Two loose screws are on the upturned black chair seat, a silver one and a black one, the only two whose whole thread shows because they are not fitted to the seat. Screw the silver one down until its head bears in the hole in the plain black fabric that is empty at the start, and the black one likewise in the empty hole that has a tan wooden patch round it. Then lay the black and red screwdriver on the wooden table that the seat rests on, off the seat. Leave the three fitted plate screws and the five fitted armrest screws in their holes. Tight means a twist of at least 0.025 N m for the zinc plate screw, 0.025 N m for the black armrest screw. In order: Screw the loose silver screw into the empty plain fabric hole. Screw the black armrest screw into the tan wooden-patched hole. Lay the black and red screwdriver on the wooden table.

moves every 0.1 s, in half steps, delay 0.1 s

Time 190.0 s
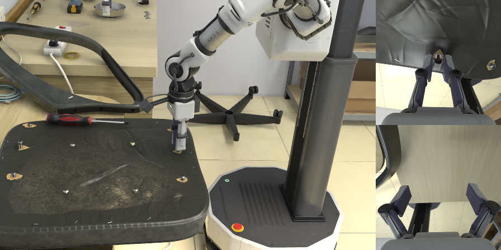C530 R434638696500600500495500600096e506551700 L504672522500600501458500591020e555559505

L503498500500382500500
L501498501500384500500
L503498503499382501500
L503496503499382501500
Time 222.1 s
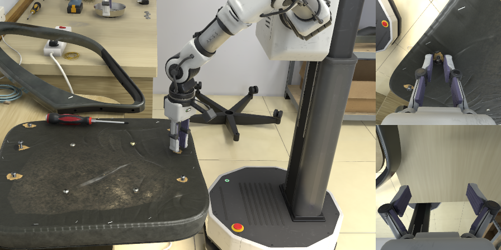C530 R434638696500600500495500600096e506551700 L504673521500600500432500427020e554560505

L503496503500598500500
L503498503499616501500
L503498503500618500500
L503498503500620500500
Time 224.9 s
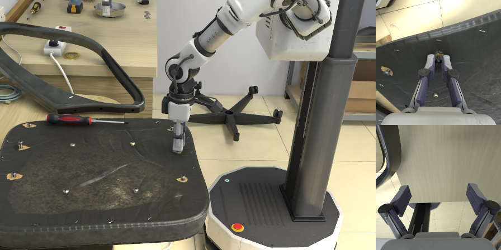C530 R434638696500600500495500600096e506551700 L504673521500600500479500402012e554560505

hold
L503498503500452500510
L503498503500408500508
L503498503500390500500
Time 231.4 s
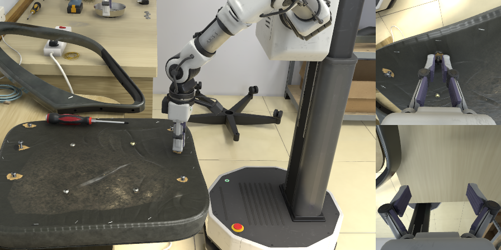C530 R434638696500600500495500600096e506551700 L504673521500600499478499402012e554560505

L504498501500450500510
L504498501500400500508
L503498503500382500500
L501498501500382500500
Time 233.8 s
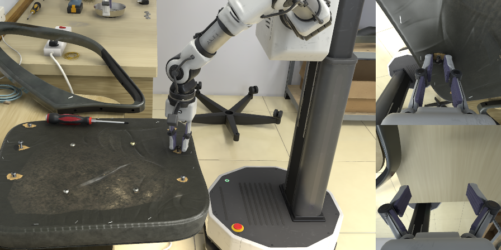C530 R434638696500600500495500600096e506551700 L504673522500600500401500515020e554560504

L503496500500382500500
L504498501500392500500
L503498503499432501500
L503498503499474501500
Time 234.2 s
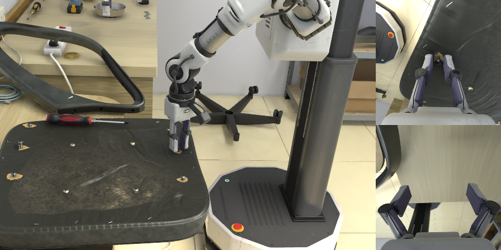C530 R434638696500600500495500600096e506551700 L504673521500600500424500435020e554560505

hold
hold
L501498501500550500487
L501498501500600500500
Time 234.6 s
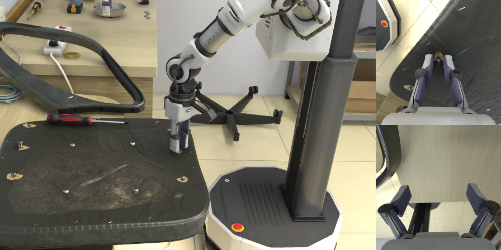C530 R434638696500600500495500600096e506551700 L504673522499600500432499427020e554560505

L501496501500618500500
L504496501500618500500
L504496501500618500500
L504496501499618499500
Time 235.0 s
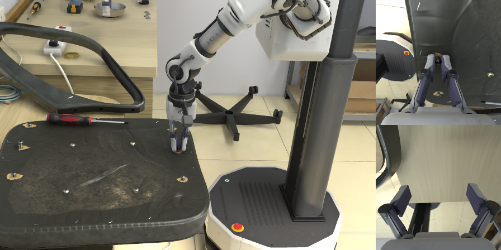C530 R433638696500600500495500600096e506551700 L504673521499600500400499499012e555560504

L503496503499618499504
L503496503500618500500
L504496501500618500500
L504496501499618501500
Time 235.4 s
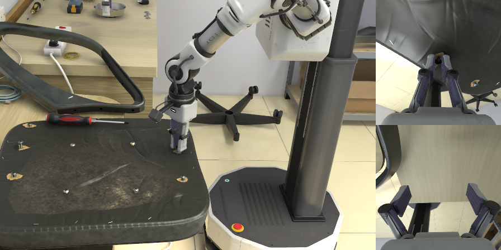C530 R434638696500600500495500600096e506551700 L504673521500600501436499576012e554560505

L504496501499620501500
L504496501500618500500
L504496501499618499500
L504496501497618500500
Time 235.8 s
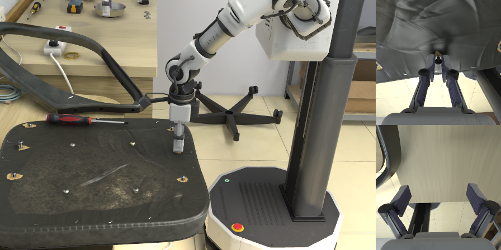C530 R434638696500600500495500600096e506551700 L504674521500600501519499598012e554560504

L504496501499618499500
L504496501500618500500
L504496501500618500500
L504496501499618501500
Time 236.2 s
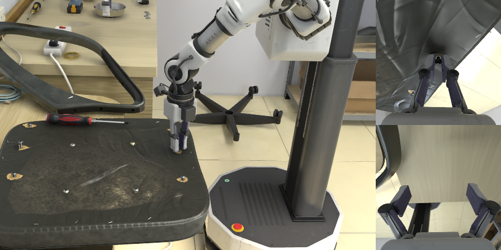C530 R433638696500600500495500600096e506551700 L504674522501600501588499548012e554560505

L504496501499618501500
L504496501500618500500
L504498501499620499500
L504498501497618500500
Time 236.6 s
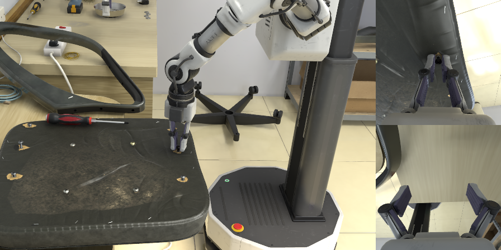C530 R434638696500600500495500600096e506551700 L504674522501600501593500463012e554560505

L504496501500618500500
L504496501500618500500
L504496501500620500500
L504496501500610500500
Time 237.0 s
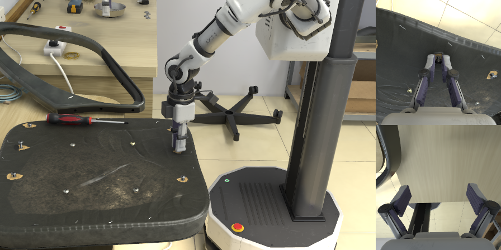C530 R433638696500600500495500600096e506551700 L504674522500600500529500404012e554560505

L504496501500570500500
hold
hold
hold
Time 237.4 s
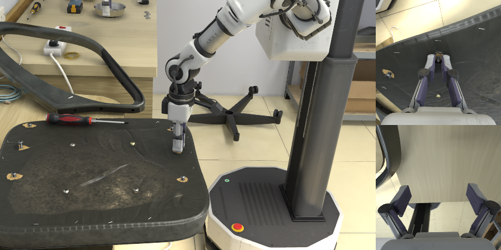C530 R434638696500600500495500600096e506551700 L504674522500600500477500403012e554560505

L504496501500450500510
L504496501500402500508
L503498503500382500500
L501498501500382500500
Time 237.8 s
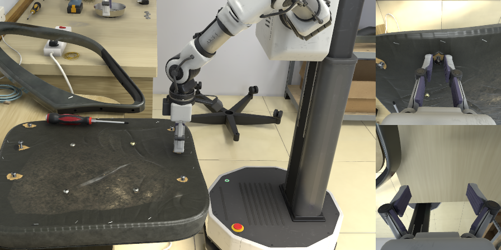C530 R434638696500600500495500600096e506551700 L504673521500600500512500401022e554560505

L501498501500382500500
L501498501500380500500
L503498503500382500500
L504498501500384500500
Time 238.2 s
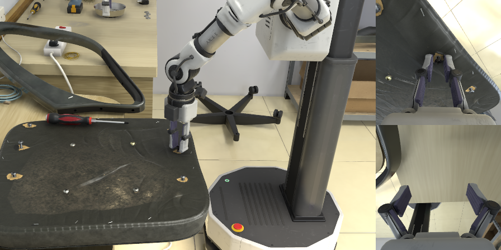C530 R434638696500600500495500600096e506551700 L504674521500600500585500447020e554560505

L504498501500382500500
L503498503500382500500
L503496503500382500500
L501496501500382500500
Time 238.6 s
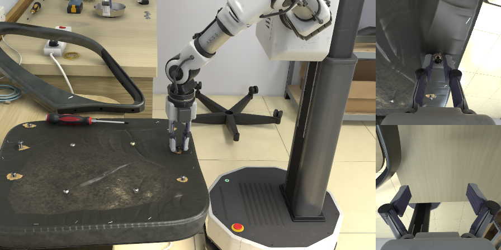C530 R434638696500600500495500600096e506551700 L504674522500600500595500532020e554560505

L501498501500382500500
L504498501500382500500
L504498501500382500500
L503498503500382500500
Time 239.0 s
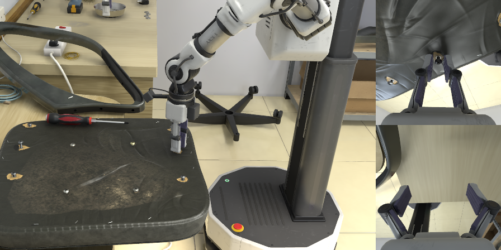C530 R434638696500600500495500600096e506551700 L504674521500600500535500594020e554560505

L501498501500382500500
L501496501501382501500
L503496503501382501500
L504498501500382500500
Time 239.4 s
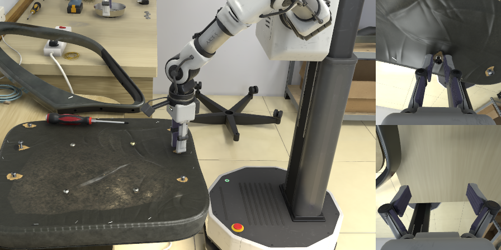C530 R434638696500600500495500600096e506551700 L504673521500600500449500586020e554560505

L503498500500382500500
L501498501500382500500
L503498503500382500500
L503498503500382500500
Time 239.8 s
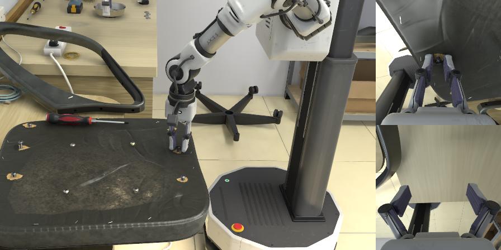C530 R434638696500600500495500600096e506551700 L504674521500600500401500515020e554560505

L504498501500382500500
L503496500500390500500
L501496501499432501500
L503498503499474501500
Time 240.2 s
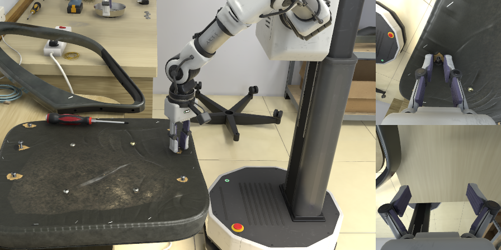C530 R434638696500600500495500600096e506551700 L504674521500600500424500435020e554560505

hold
hold
L501496501500550500488
L501496501500600500500
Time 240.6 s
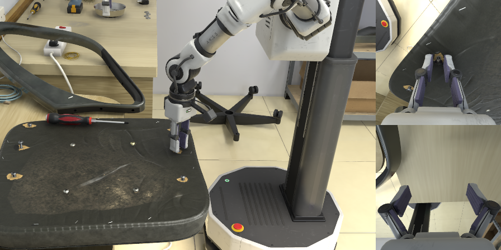C530 R434638696500600500495500600096e506551700 L504674522500600499432499427020e554560505

L501498501500618500500
L504498501500618500500
L504498501500618500500
L503498503500618500496
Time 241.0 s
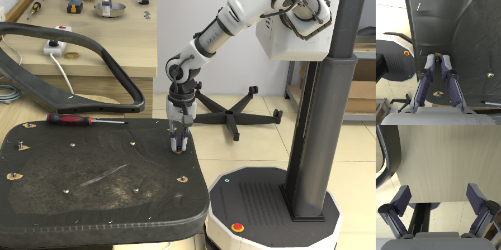C530 R434638696500600500495500600096e506551700 L504673521499600500400499498012e554560505

L503498503500618500500
L503498503500618500500
L504498501499618499500
L504498501499618499500
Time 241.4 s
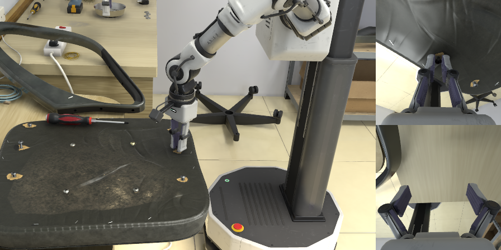C530 R434638696500600500495500600096e506551700 L504673521500600501435499576012e554560504

L504498501500618500500
L504498501500618500500
L504498501499620501500
L504498501499620501500
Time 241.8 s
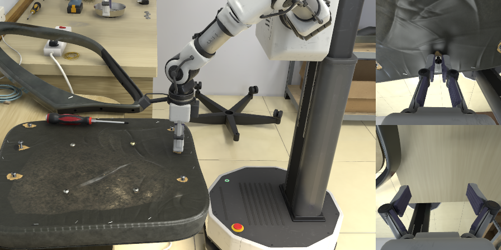C530 R434638696500600500495500600096e506551700 L504674521500600501518499598012e554560505

L504498501500618500500
L504498501499618499500
L504498501497618500500
L504498501499620501500
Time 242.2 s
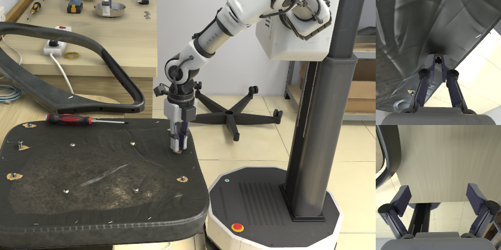C530 R434638696500600500495500600096e506551700 L504674522501600501587499549012e554560505

L504498501500618500500
L504498501499616499500
L504498501499618499500
L504498501500618500500
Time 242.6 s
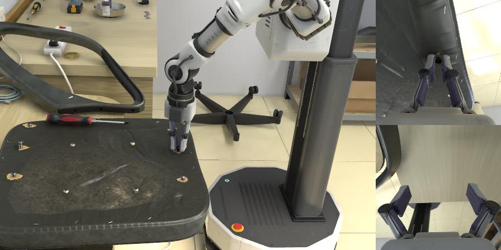C530 R434638696500600500495500600096e506551700 L504674522501600500593499463012e553560505

L504498501500618500500
L504498501500618500500
L504498501500618500500
L504498501500610500500
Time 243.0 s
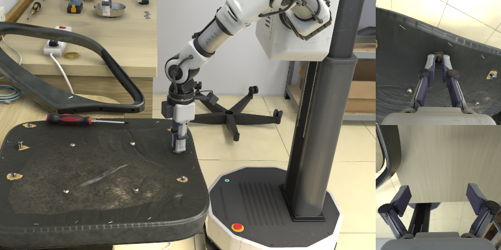C530 R434638696500600500495500600096e506551700 L504674522500600500530500405012e553560505

L504498501500570500500
hold
L504498501500504500500
hold
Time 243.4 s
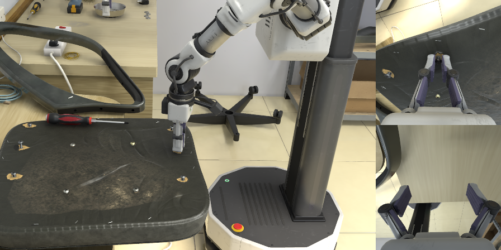C530 R434638696500600500495500600096e506551700 L504674522500600500477500403012e554560505

hold
L504498501500454500510
L504498501500408500508
L503498503500390500500
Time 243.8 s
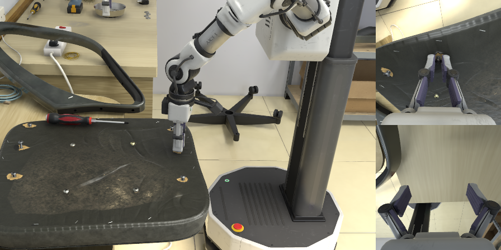C530 R434638696500600500495500600096e506551700 L504674521500600500489500401012e554560505

L501498501500388500500
L501498501499388499500
L503498503499390499500
L503498503500392500500
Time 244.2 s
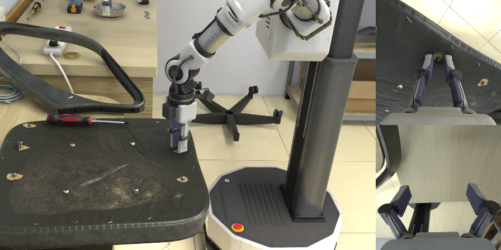C530 R434638696500600500495500600096e506551700 L504674521501600500567500425020e553560505

L503498500500392500500
L503496500500390500500
L503498503500390500500
L503498503500392500500
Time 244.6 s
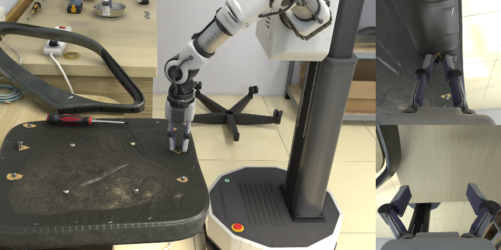C530 R434638696500600500495500600096e506551700 L504674521501600500600499498020e553560505

L503498503500392500500
L503496503500392500500
L501498501500390500500
L503498500500390500500
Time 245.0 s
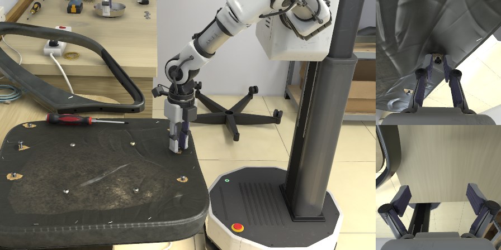C530 R434638696500600500495500600096e506551700 L504674522500600501570499571020e554560505

L504498501500388500500
L503498503500390500500
L503498503500390500500
L501496501500392500500
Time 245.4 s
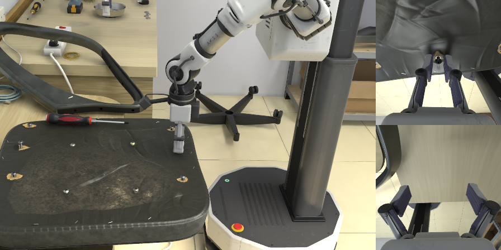C530 R434638696500600500495500600096e506551700 L504674522500600501494499600020e554560505

L503496500500390500500
L503498500500390500500
L503498503500390500500
L503498503500390500500
